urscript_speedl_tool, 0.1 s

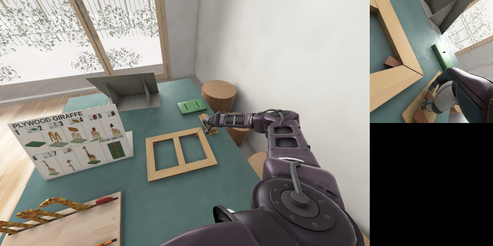R 149 624 523, 21 97 14, -53 -1 85, 14, tips 12 21 105, 13 58 106, 6 36 62, -8 34 56, -18 33 50. Base. Head -24 48. Camera 1446, 0 75 67, 100 0 0

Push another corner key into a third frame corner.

speedl(in_tool([0.000, 0.000, 0.000, 0.00, 0.00, 0.00]), a=5)
rq_move(212)
set_thumb([0.000, 0.000, 0.000])
set_index([0.000, 0.000, 0.000])
set_middle([0.000, 0.000, 0.000])
set_ring([0.000, 0.000, 0.000])
set_little([0.000, 0.000, 0.000])
set_base([0.000, 0.000, 0.00])
set_head([0.00, 0.00])
